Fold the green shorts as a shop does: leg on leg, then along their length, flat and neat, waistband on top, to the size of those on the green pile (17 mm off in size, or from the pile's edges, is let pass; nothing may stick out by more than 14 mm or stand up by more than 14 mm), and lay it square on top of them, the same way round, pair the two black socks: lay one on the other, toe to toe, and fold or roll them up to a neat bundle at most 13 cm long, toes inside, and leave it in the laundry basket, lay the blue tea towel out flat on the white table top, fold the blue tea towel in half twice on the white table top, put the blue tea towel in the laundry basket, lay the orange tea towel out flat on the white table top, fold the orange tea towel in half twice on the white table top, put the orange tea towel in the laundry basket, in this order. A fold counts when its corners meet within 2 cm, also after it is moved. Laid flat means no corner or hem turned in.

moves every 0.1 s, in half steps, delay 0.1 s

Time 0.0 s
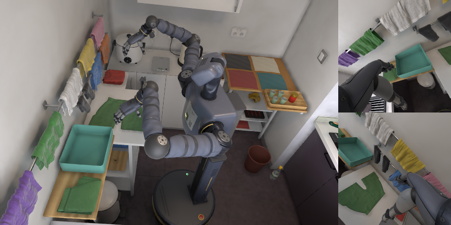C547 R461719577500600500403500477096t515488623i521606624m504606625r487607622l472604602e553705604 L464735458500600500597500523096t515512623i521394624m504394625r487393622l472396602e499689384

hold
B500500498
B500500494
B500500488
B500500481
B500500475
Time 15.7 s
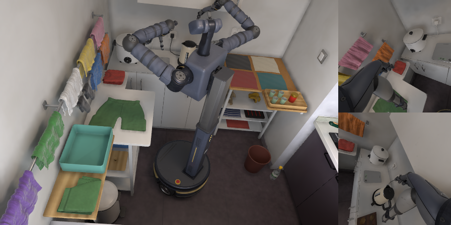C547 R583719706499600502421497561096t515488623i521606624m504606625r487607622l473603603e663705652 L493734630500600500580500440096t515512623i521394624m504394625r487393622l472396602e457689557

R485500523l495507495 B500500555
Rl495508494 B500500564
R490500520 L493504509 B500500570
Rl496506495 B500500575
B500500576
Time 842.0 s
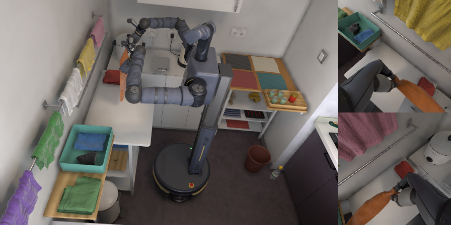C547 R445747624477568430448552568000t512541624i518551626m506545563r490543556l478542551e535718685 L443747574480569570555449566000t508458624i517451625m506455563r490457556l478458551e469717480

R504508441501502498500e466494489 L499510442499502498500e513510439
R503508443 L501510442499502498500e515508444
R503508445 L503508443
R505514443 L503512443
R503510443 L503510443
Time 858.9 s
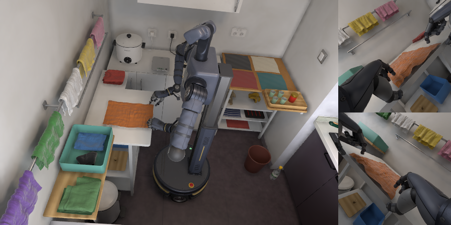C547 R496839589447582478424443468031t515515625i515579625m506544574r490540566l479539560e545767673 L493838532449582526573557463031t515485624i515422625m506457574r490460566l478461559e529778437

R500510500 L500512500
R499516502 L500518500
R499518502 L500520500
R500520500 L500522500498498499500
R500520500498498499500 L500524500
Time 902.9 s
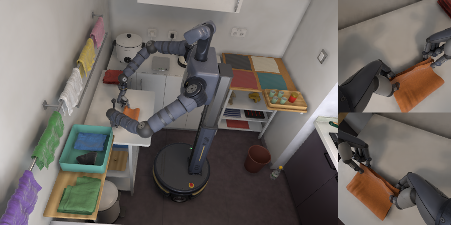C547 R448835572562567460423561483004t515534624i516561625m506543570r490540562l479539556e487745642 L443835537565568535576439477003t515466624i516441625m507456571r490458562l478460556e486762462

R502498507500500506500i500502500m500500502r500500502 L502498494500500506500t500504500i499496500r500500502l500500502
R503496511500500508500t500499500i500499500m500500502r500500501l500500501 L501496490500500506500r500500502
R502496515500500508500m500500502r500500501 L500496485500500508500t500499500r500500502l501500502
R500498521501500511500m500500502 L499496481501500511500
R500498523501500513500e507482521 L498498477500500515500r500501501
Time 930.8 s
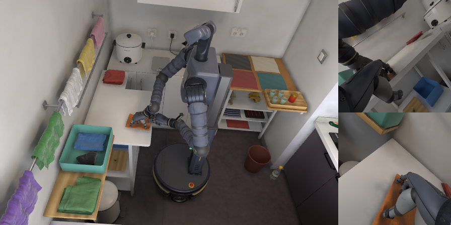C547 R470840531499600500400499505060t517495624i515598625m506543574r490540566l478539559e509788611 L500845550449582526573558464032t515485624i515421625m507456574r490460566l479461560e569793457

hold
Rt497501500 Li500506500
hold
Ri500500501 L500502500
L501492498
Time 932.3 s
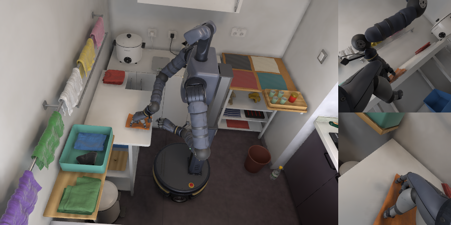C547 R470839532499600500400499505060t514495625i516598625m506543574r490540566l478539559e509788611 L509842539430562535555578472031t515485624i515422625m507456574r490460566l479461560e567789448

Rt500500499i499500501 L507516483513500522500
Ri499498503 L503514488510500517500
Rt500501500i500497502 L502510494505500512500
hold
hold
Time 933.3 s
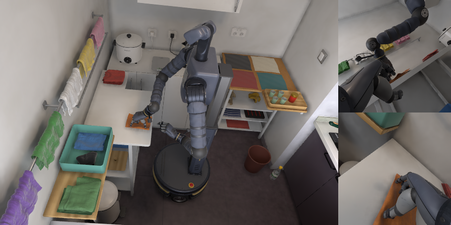C547 R470839532499600500400499505061t515495624i515599626m506543574r490540566l478539559e509788611 L510844535420545541539589479031t515485624i515422625m507456574r490460566l479461560e564792452

R515504500 L501500498502500501500
R519504499t501500500
R523504498i500499499 L500500500500500500500
R523504500t501499500
R519504499500502500500
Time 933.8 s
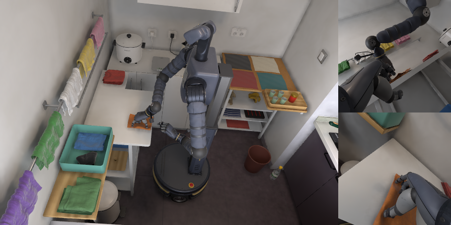C547 R474839531499600500400499505058t515497625i516597625m506543574r490540566l478539559e510789611 L511844535420544541539590480031t515485624i515422625m507456574r490460566l479461560e564792452

R513504499i499501500
Rt500498500
Ri500501501
Rt500498499
hold
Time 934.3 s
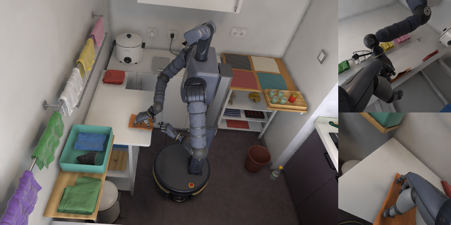C547 R476839531500600500400500505059t515496625i515598625m506543574r490540566l478539559e512790611 L510844535420544541539590480031t515485624i515422625m507456574r490460566l479461560e564792452

R504504501t500497499 L499500498
R506504502 L498500485
R508504500 L498498470
R510504501 L499498465
R513504499 L499498465
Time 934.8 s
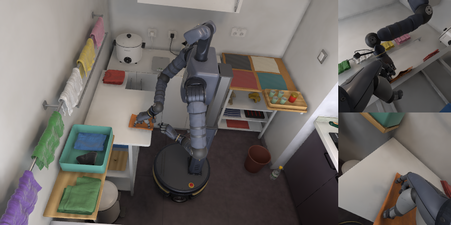C547 R477840531499600500400499505061t515495624i515598626m506543574r490540566l478539559e512791611 L510844532420544541539590479031t515485624i515422625m507456574r490460566l479461560e564790450

R513504499t501498500 L499498466
R510504501 L498498470
Ri500500499 L499500481
R504504501 L500500494
hold
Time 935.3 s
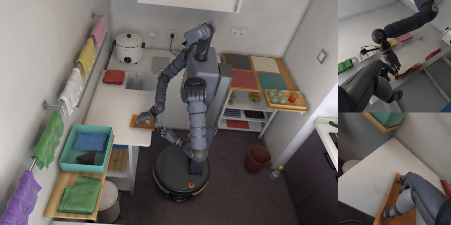C547 R479839531499600500400499506061t515495625i515598626m506543574r490540566l478539559e513791611 L510844524420544541540590480031t515485624i515422625m507456574r490460566l479461560e563787445

hold
R502496501t500499499 L500500479501500502500
R502488501501500502500 L499500458
R499480502i500500501 L497500449
R500478500t500501501 L497500449
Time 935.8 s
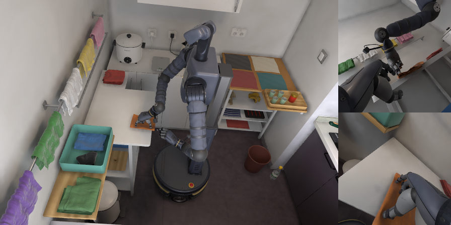C547 R479838532499600500400499506062t516494624i515598625m506543574r490540566l478539559e513791611 L510844520420543541539590480031t515485624i515422625m507456574r490460566l479461560e563786443

R499480502e489492501 L497500449500498500500
R499482502 L498500454
R499488502 L499500473
L499500489
hold
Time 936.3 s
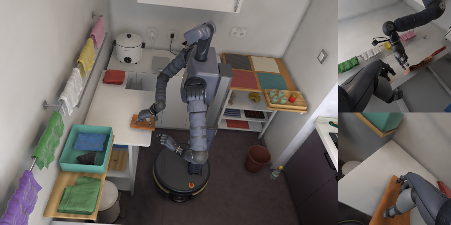C547 R479834532499600500400499505061t516495625i515598626m506543574r490540566l478539559e511790611 L509844508420543541539590480031t515485624i515422625m507456574r490460566l479461560e562781437

hold
hold
hold
R506494510501496504500t500507500i500492500
R511490520499492510500t500510500i500489500
R518488532500488515500t500509499i500490499
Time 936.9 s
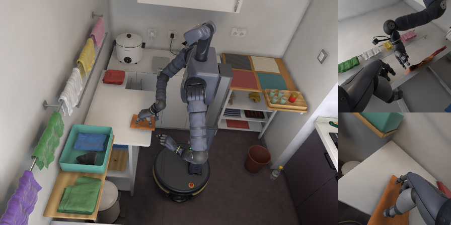C547 R480833532498600500400497504058t516497625i515596626m506543574r490540566l478539559e511790612 L509844508419543540539590480031t515485624i515422625m507456574r490460566l479461560e562781437

R526486540499486518500t499509499i500491499
R529486545499484520500t499510500i500489500
R529490545498484522500t500511500i500494500e509488565
R530494541498484522500t500504500i500495500
R531496538498482522500t500502500
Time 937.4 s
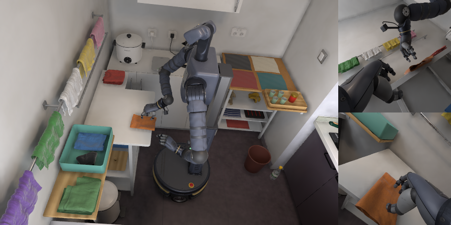C547 R486829544478598497403478490031t515515625i515578625m506543574r490540566l478539559e513788627 L509844508419543540539590480031t515485624i515422625m507456574r490460566l479461560e562781437

R532500536498482522500t500498500i500499500
R530502533498484522500t500505499i500494499m500500499r500500499
R533504530496484522500t500503500i500499500m500500499r500500499
R534508526492484523500t500506500i500495500e519488543
R536518527492484523500t500500501i500502500m500500501r500500501e520488539
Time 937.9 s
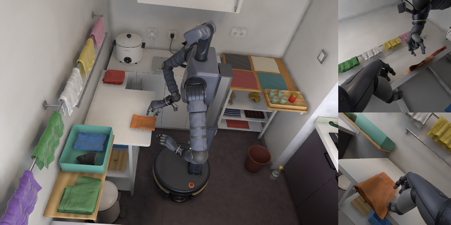C547 R494829552460591489412458477026t515518624i515574625m506543574r490540566l478539559e519785641 L509844508419543540539590480031t515485624i515422625m507456574r490460566l479461560e562781437

R538524527492484523500t500499500i500502500m500500501e526492534
R539528525492484523500e527494528
R538532521492484523500e523498521
R531532517492484523500e515500512
R523530513492484523500 L500500500
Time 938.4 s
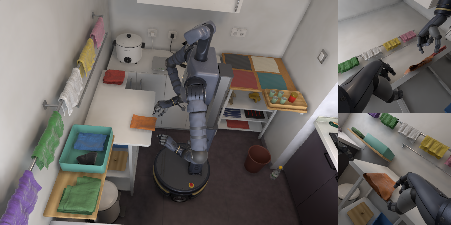C547 R503836558444579475427439469027t515518624i515576625m506543574r490540566l478539559e525783650 L509844508419543540539590480031t515485624i515422625m507456574r490460566l479461560e562781437

R513528506491488525500
R506526502489492524500
R499524496487496523500
R496524493487500525500
R491518487487500525500
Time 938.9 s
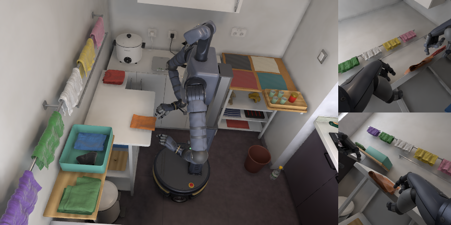C547 R505842559431562463446421470027t515517624i515576625m506543574r490540566l478539559e528786647 L509844508419543540539590480031t515485624i515422625m507456574r490460566l479461560e562781437

R487512488487500523500
R482506489491500518500
R483504493494500513500
R488502497
hold
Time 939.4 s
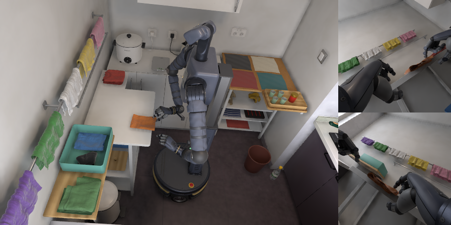C547 R501844556421545458460411478027t515517624i515576625m506543574r490540567l478539559e529792639 L509844508419543540539590480031t515485624i515422625m507456574r490460566l479461560e562781437

hold
hold
R494502500t500505500i500496500
R487504501499502498500
R486504498t500505500i500496500
R488500499t500504500i500496500
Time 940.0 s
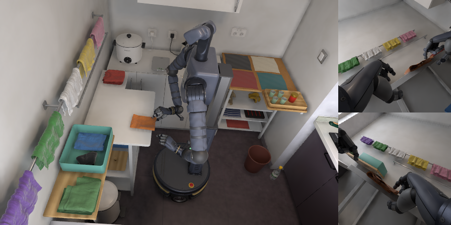C547 R499845556421546459459411479022t515521624i515573625m506543574r490540567l478539559e529792638 L509844508419543540539590480031t515485624i515422625m507456574r490460566l479461560e562781437

R492496500t500504500
R496494499t500504500i500496500
R500492500t500504500i500496500
R502492501t500504500e491496502
R503494503t500504500i500496500
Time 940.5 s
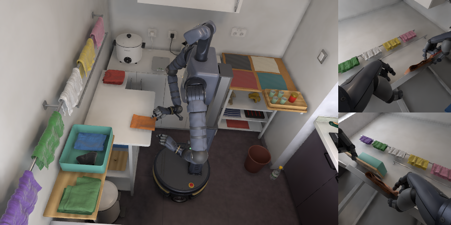C547 R498843556421546459459411479013t515527624i516567625m506543574r490540567l478539559e528791638 L509844508419543540539590480031t515485624i515422625m507456574r490460566l479461560e562781437

R502494501t500504500i500496500
R502496501t500504500i500496500
R502496501t500504500i500496500
R503498503t500504500i500496500
R503498503t500504500i500496500
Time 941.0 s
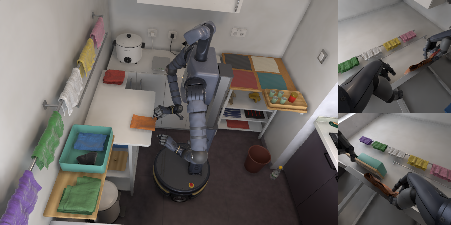C547 R498842556421546459459411479004t515533624i516562625m506543574r490540566l478539559e527791639 L509844508419543540539590480031t515485624i515422625m507456574r490460566l479461560e562781437

Rt499505500i500496500
R502498501t499505500i500496500
Rt500505500i501495500
Rt500505500i500495500
Rt500506500i501494500
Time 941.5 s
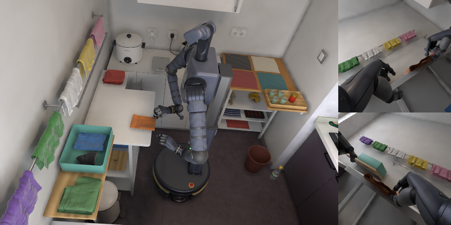C547 R499842556421546459459411479000t515539625i516557626m506543574r490540567l478539559e527791640 L509844508419543540539590480031t515485624i515422625m507456574r490460566l479461560e562781437

Rt500507499i501493499
Rt500507499i501492498
Rt501508497i502490497m500500499r500500499
Rt501513496i502486496m500500497r500500497l501500498
hold
Rm500500497r500500497l501501497
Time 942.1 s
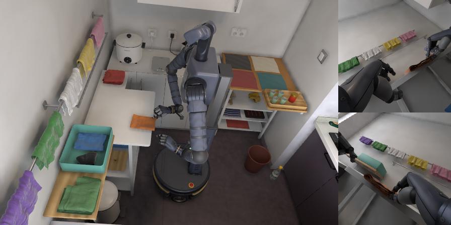C547 R499842556421546459459411479000t515540626i516555627m506544573r490540565l479539559e527791640 L509844508419543540539590480031t515485624i515422625m507456574r490460566l479461560e562781437

Rt501514495i503484495m500500497r500500497
Rt501516494i503483494m500500497r500500497l500500498
Rt501518493i503481493m500500497r500500497l500500498
Rt502520492i503480492m500500497r500500497l500500498
Rt502523492i504479492m500500497l500501498
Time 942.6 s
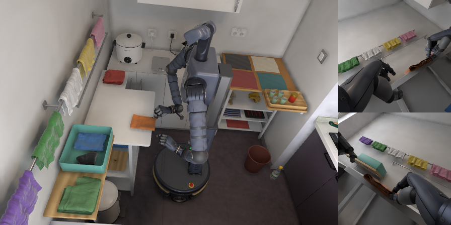C547 R499842556421546459459411479000t515539626i516554626m506544568r490540561l479540555e527791640 L509844508419543540539590480031t515485624i515422625m507456574r490460566l479461560e562781437

Rm500500497r500501497l500501498
R500496500504498499500m500500497l500501498
R500488500507498498500m500501498l500501498
R499480498511500499500m500501498r499501499
R498474491515500500500t502517494i503484494
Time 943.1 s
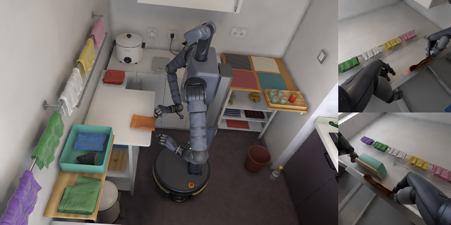C547 R499841556422547459459412476000t515540626i516554626m506544564r490541557l478541552e526790641 L509844508419543540539590480031t515485624i515422625m507456574r490460566l479461560e562781437

R497470487519500499500t501513496i502489497r500501499
R497470487519500499500r500501499
R498470485519500499500i502487496
R496470484518498501500
R497470482516498500500t501513495r500501500
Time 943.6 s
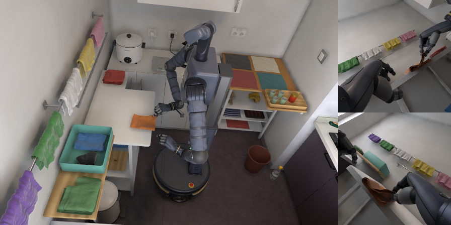C547 R498833553422554468458417463000t515540626i517554626m506545563r490542556l478542551e524787644 L509844508419543540539590480031t515485624i515422625m507456574r490460566l479461560e562781437

R497472482517500498500t501514495i501487495e484492498
R497474481517500498500
R496474478517500498500t501516495
R497476474516500500500t501517495i502487496
R497478474516500500500
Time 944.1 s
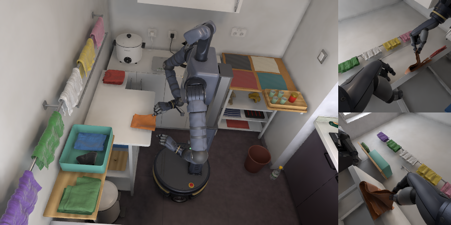C547 R497826549423559476458425449000t515538626i516552626m506545563r490543556l478542551e521785644 L509844508419543540539590480031t515485624i515422625m507456574r490460566l479461560e562781437

R497480474516500500500
R495484472515500500500t502517495i503485495
R495486472511500499500t502517494
R497490472509500498500i503484494
R498492477506500500500e490504476
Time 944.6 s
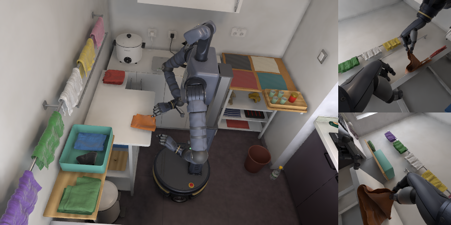C547 R496821542423562485458432440000t516540626i518554626m506545563r490543556l478542551e519787639 L509844508419543540539590480031t515485624i515422625m507456574r490460566l479461560e562781437

R498496483506500500500t501518494i501483494e491502481
Rt500518494e494502490
hold
Rt500519493i500482493
hold
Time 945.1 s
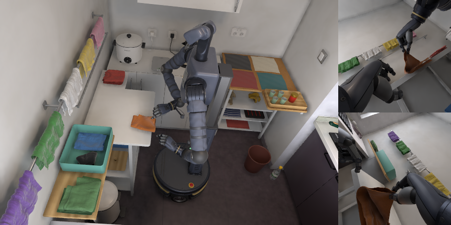C547 R496821538423563488457435437000t516540626i520554627m506545563r490543556l478542551e517788635 L509844508419543540539590480031t515485624i515422625m507456574r490460566l479461560e562781437

hold
Rt504517494
Rt506515495
Ri495489495
hold
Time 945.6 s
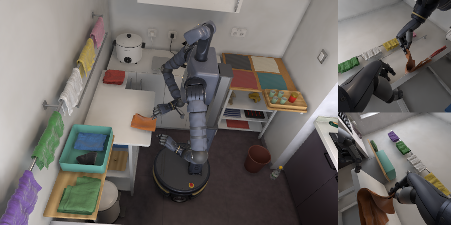C547 R496821538423563488458435437000t510549623i525546624m506545563r490543556l478542551e517788635 L509844508419543540539590480031t515485624i515422625m507456574r490460566l479461560e562781437

Rt508514495i497486493
Ri503484493
Rt512516495
Ri502485493
hold
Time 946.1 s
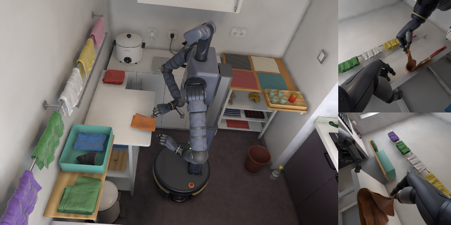C547 R496821538423563488458435437000t504547623i517546624m506546562r490543556l478542551e517788635 L509844508419543540539590480031t515485624i515422625m507456574r490460566l479461560e562781437

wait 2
R501502502496500501500
R500506506491500502500
R501512511489500501500
R503516513485500500500
R504518516483500502500
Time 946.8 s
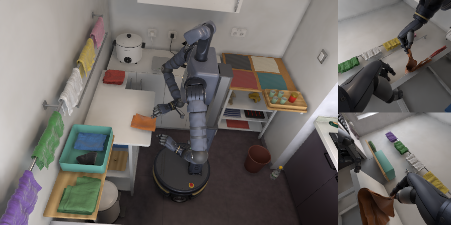C547 R496822539423561484458432440000t504547623i518546624m506546562r490543556l478542551e518788636 L509844508419543540539590480031t515485624i515422625m507456574r490460566l479461560e562781437

R503520518481500501500
R502520517481500501500
R502520515483500502500
R502520515483502502500
R502520517484502500500
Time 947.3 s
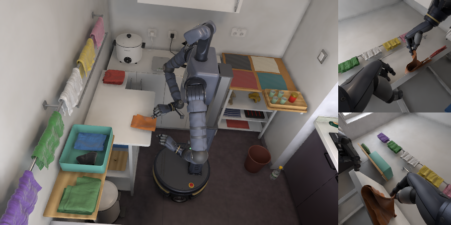C547 R497827543422557474459423452000t504547623i518545624m506546562r490543556l478542551e521788639 L509844508419543540539590480031t515485624i515422625m507456574r490460566l479461560e562781437

R502520517484500500500
R502520515483500502500
R504520516485500502500
R504518516485500500500
R502520517484500500500e503502497
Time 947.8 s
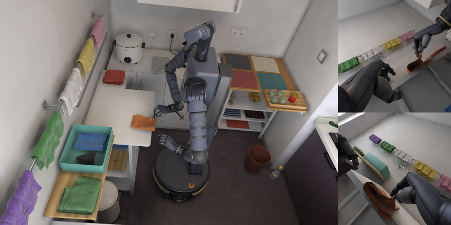C547 R497832547422552466459416465000t504547623i518545624m506546562r490543556l478542551e524789640 L509844508419543540539590480031t515485624i515422625m507456574r490460566l479461560e562781437

R502520517485500500500
R503518513487500501500
R503518513487500501500
R504514509489500501500
R502510507
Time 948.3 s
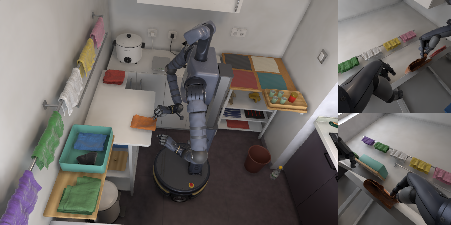C547 R498837551422547459459412476000t504547623i518545624m506546562r490543556l478542551e526790639 L509844508419543540539590480031t515485624i515422625m507456574r490460566l479461560e562781437

R501506502498500499500
hold
R500500500
hold
hold
R499496498502500501500
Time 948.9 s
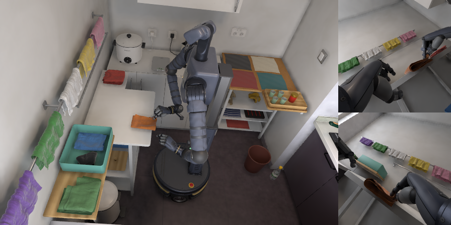C547 R498838552422546458459411479000t504547623i518545624m506546562r490543556l478542551e526791639 L509844508419543540539590480031t515485624i515422625m507456574r490460566l479461560e562781437

R499490496506500500500
R497484495509500498500
R498480493511500499500
R498478491513500499500
R497478489515502500500
